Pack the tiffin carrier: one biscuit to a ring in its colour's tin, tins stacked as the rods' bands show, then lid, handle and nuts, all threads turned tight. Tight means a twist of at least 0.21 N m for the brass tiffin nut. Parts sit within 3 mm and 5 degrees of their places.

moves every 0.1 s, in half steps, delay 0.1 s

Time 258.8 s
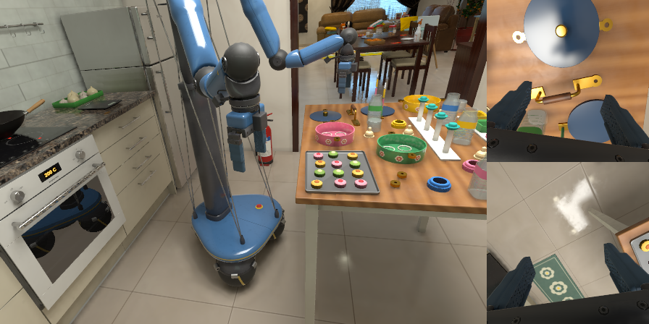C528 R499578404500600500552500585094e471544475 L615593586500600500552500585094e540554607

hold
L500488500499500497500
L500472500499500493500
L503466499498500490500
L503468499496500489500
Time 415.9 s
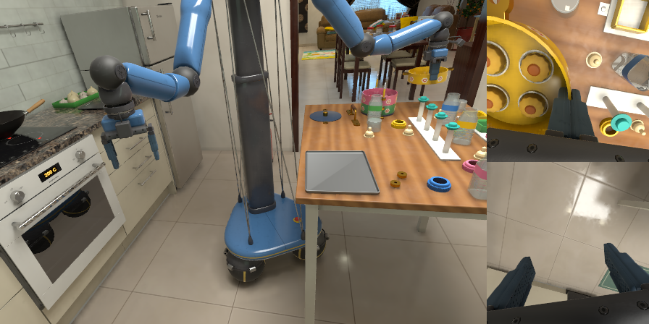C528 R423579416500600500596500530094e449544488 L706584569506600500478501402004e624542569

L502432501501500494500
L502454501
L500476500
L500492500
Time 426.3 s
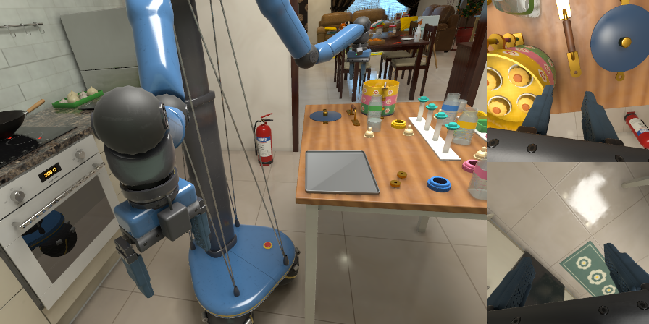C528 R469579325500600500567500574094e455544400 L629584593500600500415500553040e561546556

L462506496499534502500
L462510496500534500500
L464510497500532500500
L466512498500532500500
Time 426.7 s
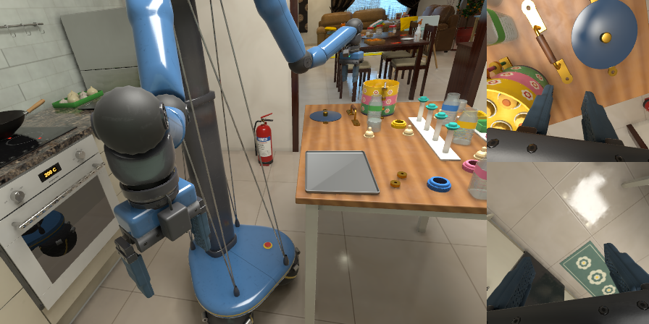C528 R469579325500600500567500574094e455544400 L621585593500600500432500574040e555550553

L466516498500534500500
L466518498500534500500
L467518496500534500500
L469520497499534502500
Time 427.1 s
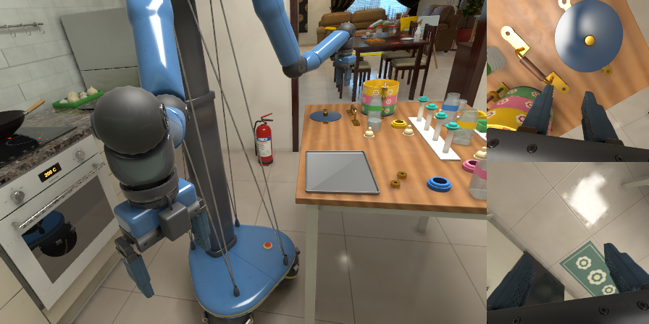C528 R469579325500600500567500574094e455544400 L613589592500600500453500588040e548553551

L469522497499532502500
L469524497500532500500
L469526497500534500500
L470528499500534500500
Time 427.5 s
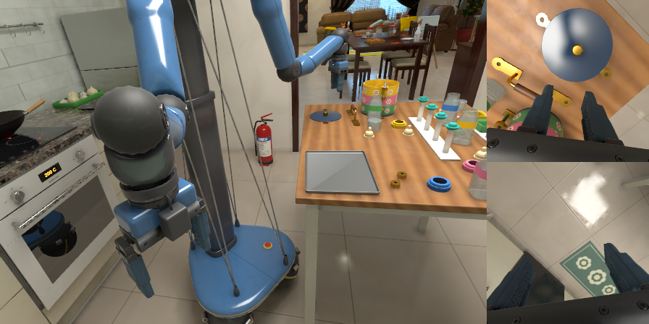C528 R469579325500600500567500574094e455544400 L606594591500600500478500597040e542555548

L470530499500534500500
L469536497500534500500
L470542497500532500500
L472550498502530501500
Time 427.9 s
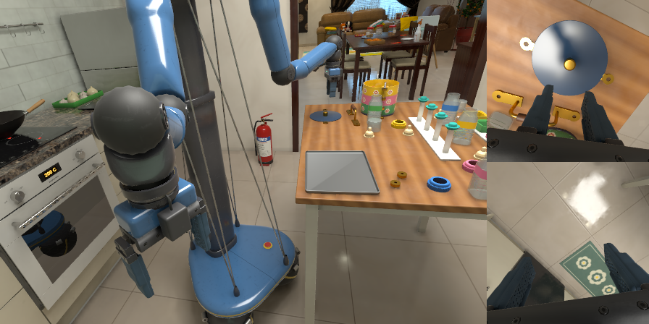C528 R469579325500600500567500574094e455544400 L599601591500600500504500600040e536558544

L477556498502526501500
L486552498500516500500
L494540499
L500520500
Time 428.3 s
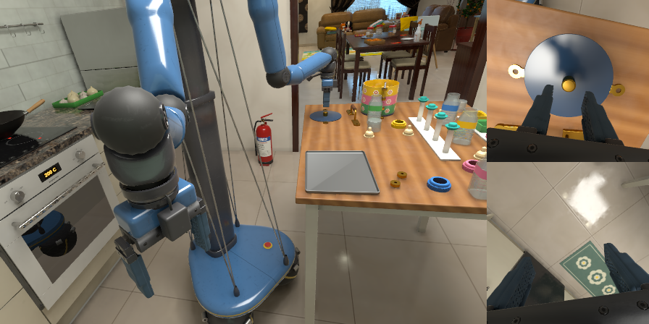C528 R469579325500600500567500574094e455544400 L594612590499600500523500597040e531559542

L500504500
hold
hold
L501510503
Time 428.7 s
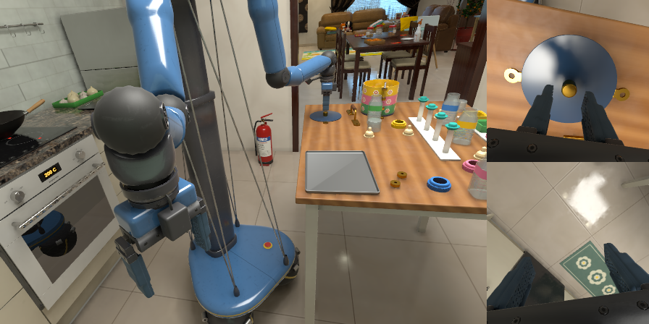C528 R469579325500600500567500574094e455544400 L594615590499600500523500597040e531559541

L501522503501502498500
L501530503
L501534503
L502528501
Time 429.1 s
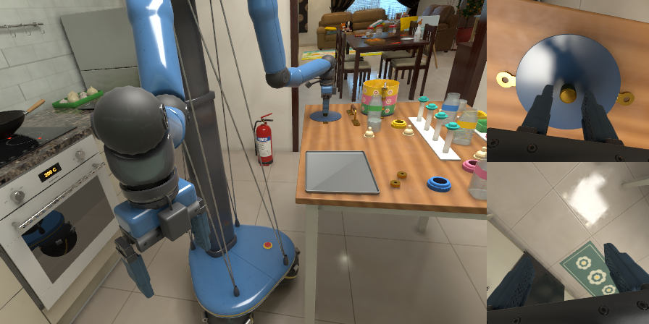C528 R469579325500600500567500574094e455544400 L594620591500600500524500597040e531559541

L500520500
L500510500
hold
hold
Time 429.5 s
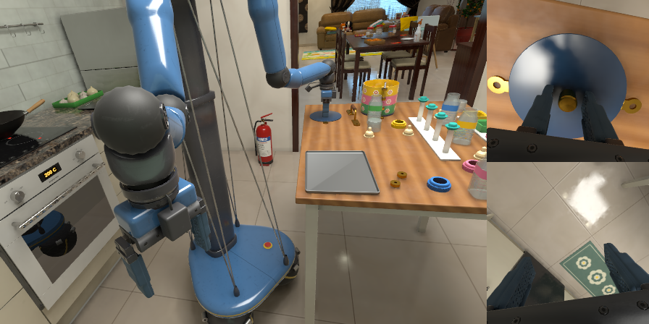C528 R469579325500600500567500574094e455544400 L594624591500600500524500597040e531559542

L500498500500500500460
hold
hold
hold
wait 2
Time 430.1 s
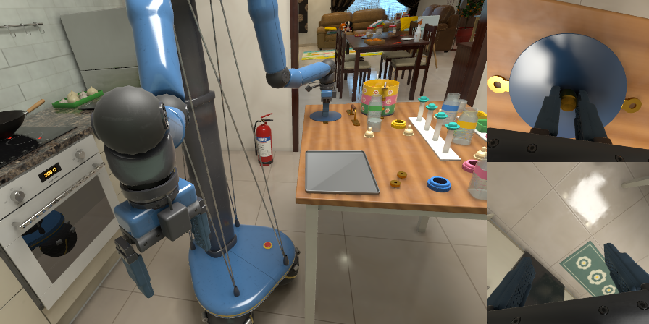C528 R469579325500600500567500574094e455544400 L594624591500600500524500597023e531559542

hold
hold
L500482500
L500462500
L500436500
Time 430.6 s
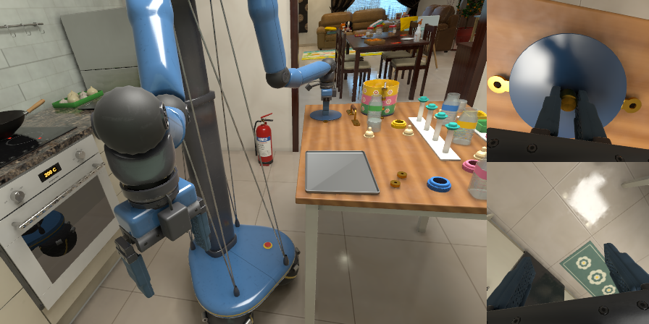C528 R469579325500600500567500574094e455544400 L594621591500600500524500597022e531559541

L502414501
L506400501
L515398500
L530402501503500495500
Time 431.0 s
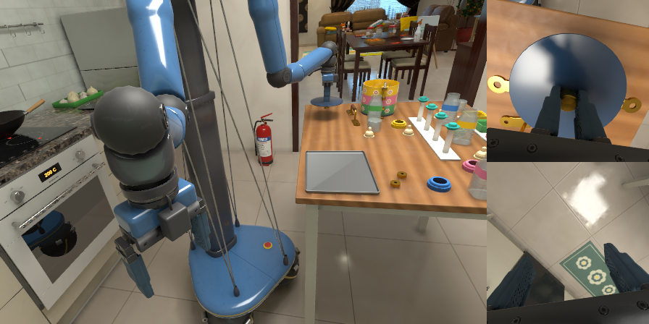C528 R469579325500600500567500574094e455544400 L595602591501600501524499597022e532559542

L543410502507500490500
L558426503508500488500
L572440500508500488500
L586458500503500495500
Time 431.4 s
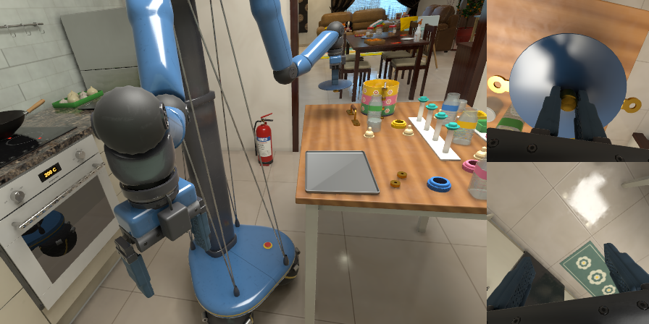C528 R469579325500600500567500574094e455544400 L606584591508600505523493597022e539557546

L595474500497500501500
L599486499493500510500
L600496498491500514500
L603498497493500510500
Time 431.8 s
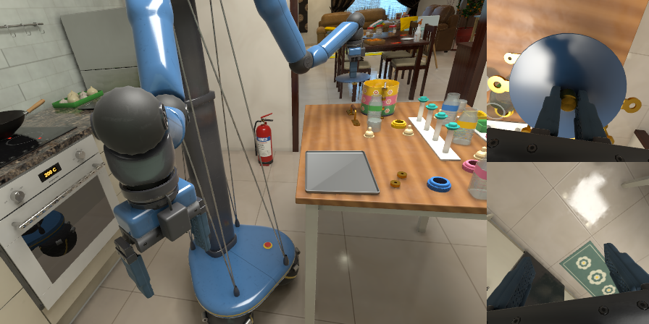C528 R469579325500600500567500574094e455544400 L627579591504600503524496597022e556549552

L602498498496500505500
L597496499
L590498500
L571498500
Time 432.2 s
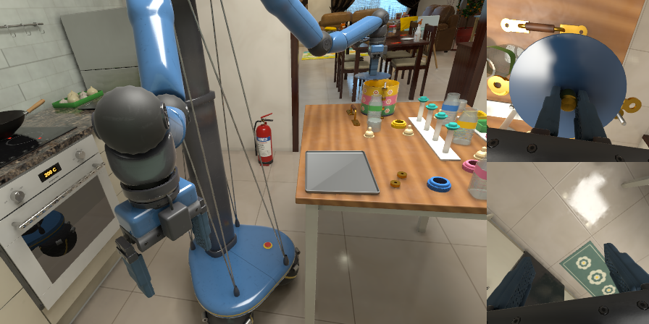C528 R469579325500600500567500574094e455544400 L650579590499600500524500597022e576534558

L546498501
L522500501
hold
hold
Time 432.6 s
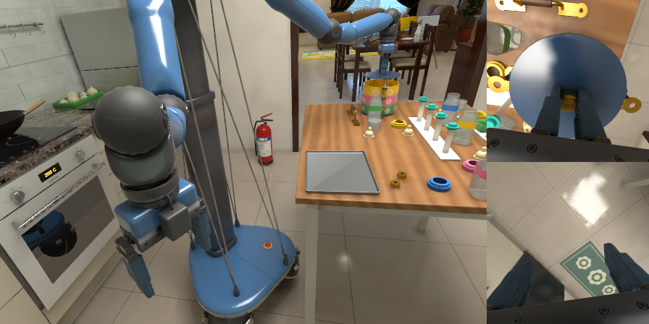C528 R469579325500600500567500574094e455544400 L659579590500600500524500597022e585525559

hold
L500498500
L500498500
L500500500
L499506502502498501500
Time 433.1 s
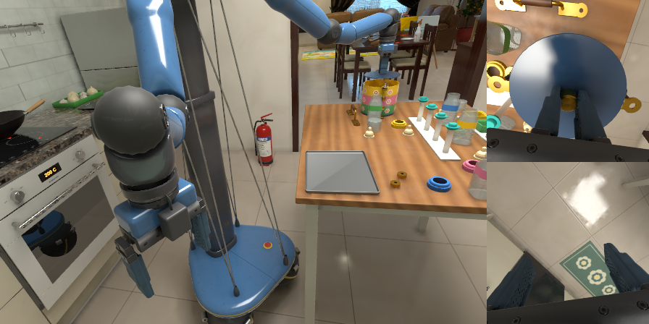C528 R469579325500600500567500574094e455544400 L659579590500600500524500597022e585525559

L499512502
L500514500
L500516500
L500522500
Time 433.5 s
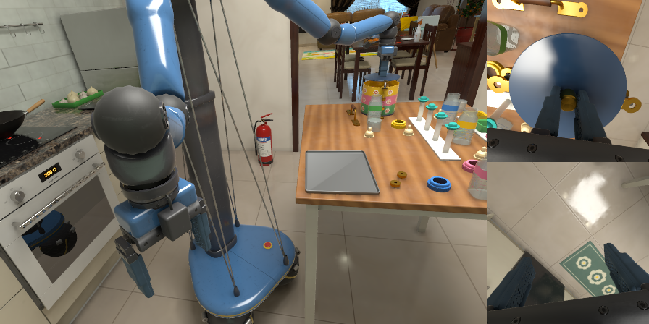C528 R469579325500600500567500574094e455544400 L659582590500600501523499597022e585525559

L499526502
L499524502
L500518500
L500508500
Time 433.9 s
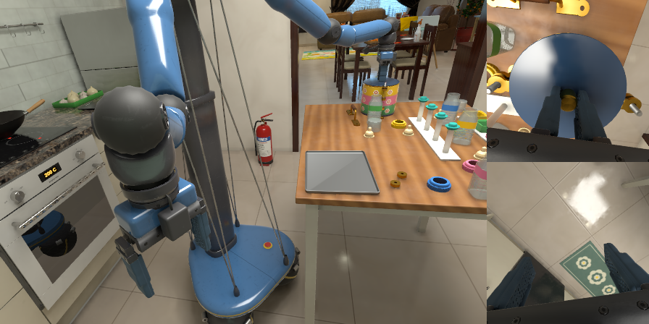C528 R469579325500600500567500574094e455544400 L659588590500600501523499597022e585524559

hold
hold
L498500499501500498514
hold
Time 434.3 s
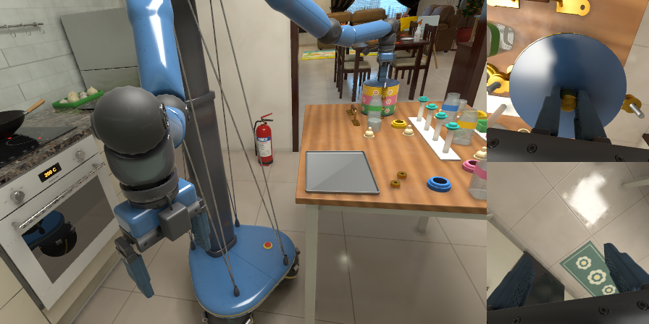C528 R469579325500600500567500574094e455544400 L659588590500600501523499597022e585524559

hold
hold
hold
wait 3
L500482500
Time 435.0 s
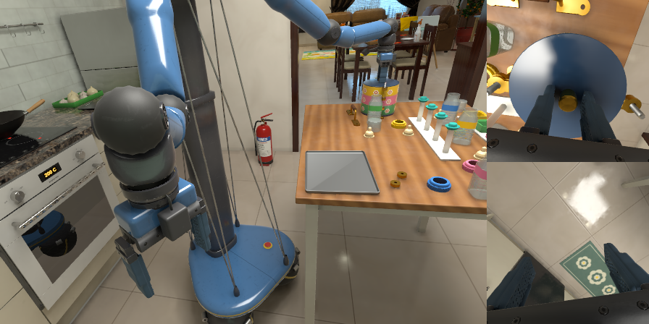C528 R469579325500600500567500574094e455544400 L658589590500600501523499597036e585525559

L500466500500502500500
L494464499500508500500
L486470496499514502500
L479478493499524502500
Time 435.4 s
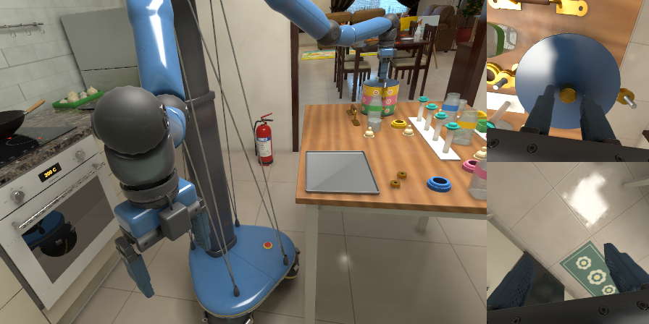C528 R469579325500600500567500574094e455544400 L658583590501600501525499597036e584526559

L474486490500532500500
L472492489500534500500
L472494489500536500500
L470496488500536500500
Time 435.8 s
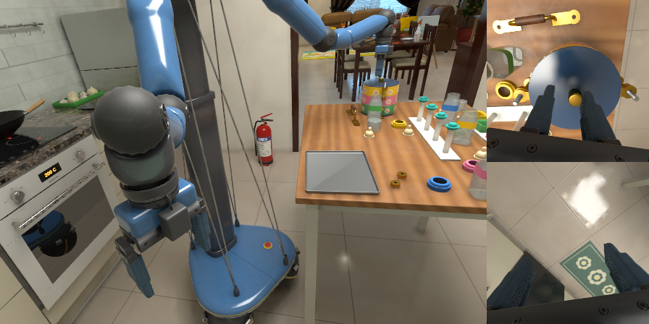C528 R469579325500600500567500574094e455544400 L653579588500600501546499589036e580531557

L470498488499534502500
L472498489499534502500
L472498489500536500500
L470500488500536500500
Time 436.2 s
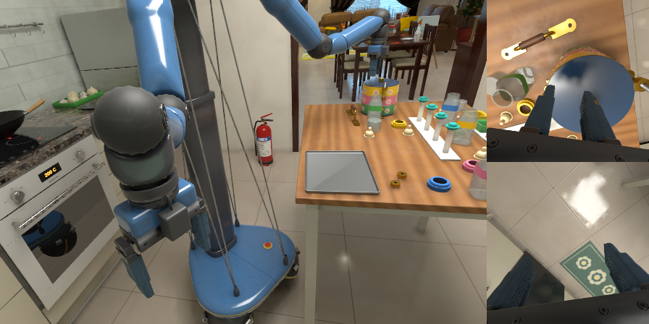C528 R469579325500600500567500574094e455544400 L646579586500600501568499573036e574537555

L470500488500536500500
L470500488499536502500
L470502488499534502500
L472506489501534498500
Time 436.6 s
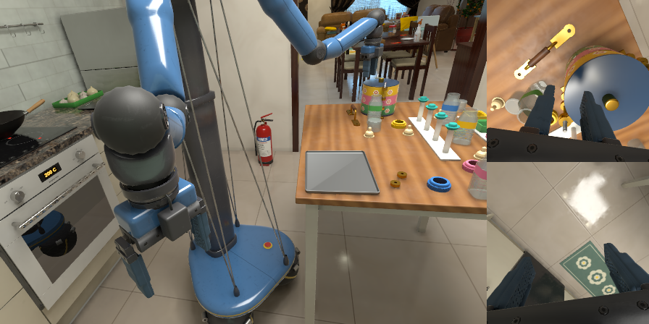C528 R469579325500600500567500574094e455544400 L640579583500600500586500551036e569542553

L472510489502536496500
L472512489501536498500
L472516489500534500500
L470526488499534502500
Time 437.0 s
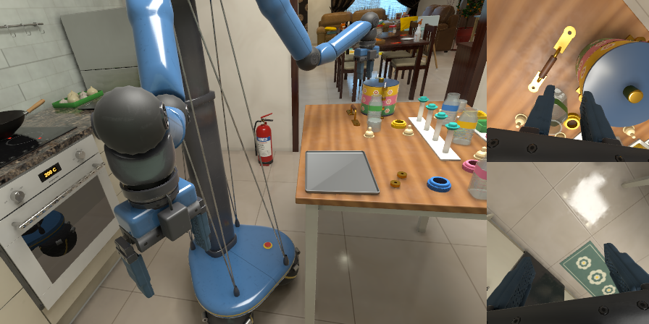C528 R469579325500600500567500574094e455544400 L633581581502600501597498526036e562547550

L470534488498534504500
L474544490498532504500
L477556492499528502500
L481572493500522500500
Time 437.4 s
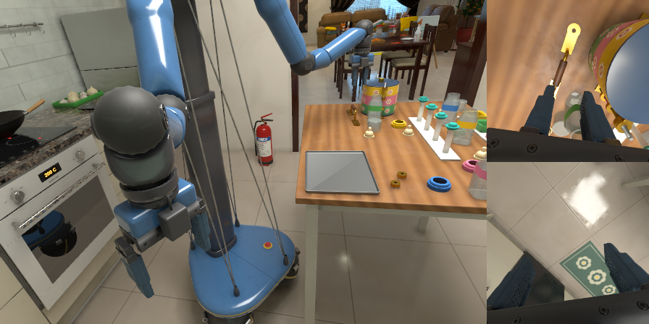C528 R469579325500600500567500574094e455544400 L627588578500600500600500500036e556550548

L485580493500516500500
L491568496500510500500
L496546498
L500522500
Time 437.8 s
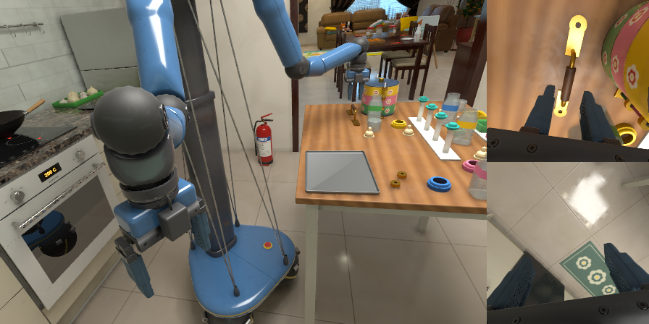C528 R469579325500600500567500574094e455544400 L624604577500600499599500486036e551553545

L500506500
hold
hold
L499512502502500501500
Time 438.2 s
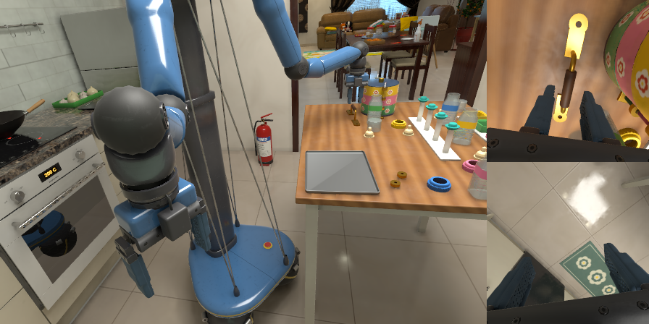C528 R469579325500600500567500574094e455544400 L624607577500600500599500486036e551553545

L499526502
L500534500
L502536501
L500530500
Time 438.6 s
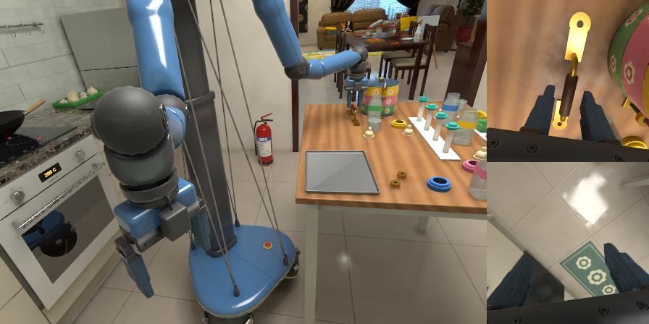C528 R469579325500600500567500574094e455544400 L624613577499600500599501486036e551553545

L500522500501500498500
hold
L500502500
hold
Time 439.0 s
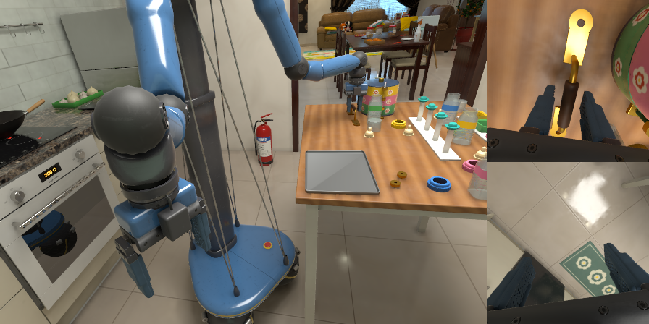C528 R469579325500600500567500574094e455544400 L624617577500600501599500486036e551553545

L500500500500500500464
hold
hold
hold
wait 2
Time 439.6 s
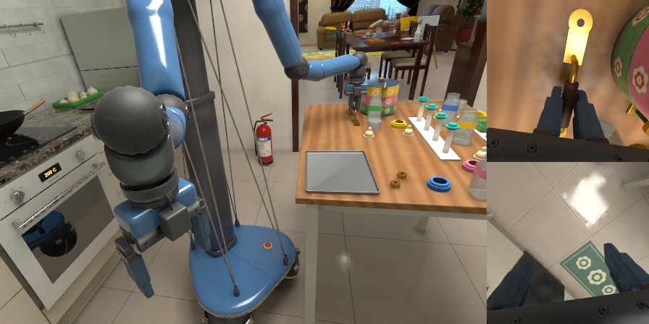C528 R469579325500600500567500574094e455544400 L624617577500600501599500486016e551553545

hold
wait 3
L499482502
L499462502
L500436500
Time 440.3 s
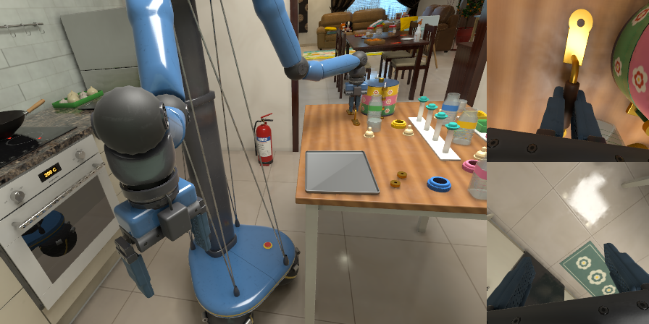C528 R469579325500600500567500574094e455544400 L624616577500600501599500486015e550553545

L500412500
L504400502
L509396504
L523398508503502493500
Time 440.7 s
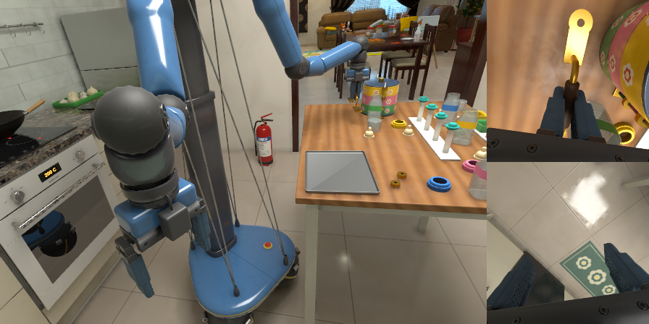C528 R469579325500600500567500574094e455544400 L624598577500600501599500486015e552553546

L534404513506504487500
L547418517506504487500
L558436522504504491500
L571462528497504505500
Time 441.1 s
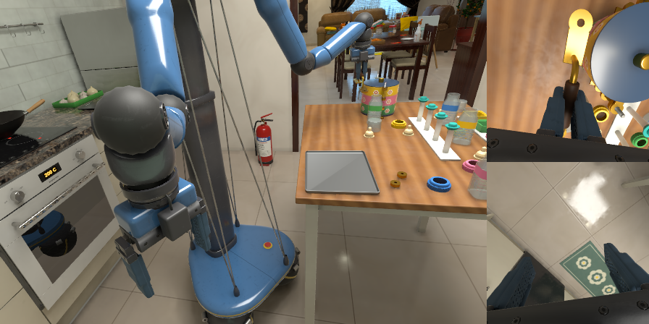C528 R469579325500600500567500574094e455544400 L631578580508600504598493484015e559549548

L580482532492506518500
L584492532494506513500
L582496531498506504500
L563498525500506500500
